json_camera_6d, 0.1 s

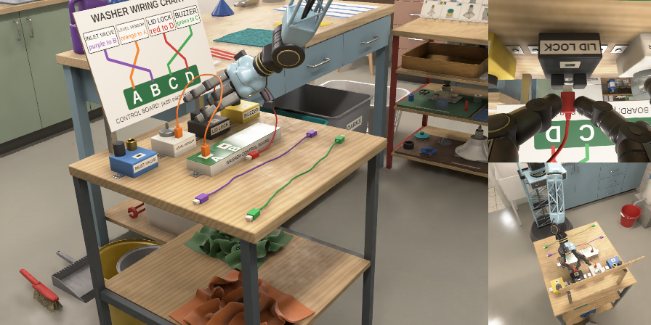R -68 -170 1631, -63 40 66, -60 28 -75, 12, tips 0 -20 176, 30 94 176, 0 15 178, -30 95 176. Base. Camera 619, -5 -91 -41
{"arm": {"position": [-0.068, -0.170, 1.631], "rotation": [0.486, 0.872, -0.061, -0.603, 0.284, -0.745], "gripper": 0.012, "thumb": [0.000, -0.020, 0.176], "index": [0.030, 0.094, 0.176], "middle": [0.000, 0.015, 0.178], "ring": [-0.030, 0.095, 0.176]}, "base": [0.000, 0.000, 0.000]}

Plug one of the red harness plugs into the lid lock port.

{"arm": {"position": [-0.072, -0.158, 1.634], "rotation": [0.482, 0.874, -0.061, -0.604, 0.281, -0.745], "gripper": 0.001, "thumb": [0.000, -0.015, 0.175], "index": [0.030, 0.095, 0.176], "middle": [0.000, 0.008, 0.176], "ring": [-0.030, 0.096, 0.176]}, "base": [0.000, 0.000, 0.000]}
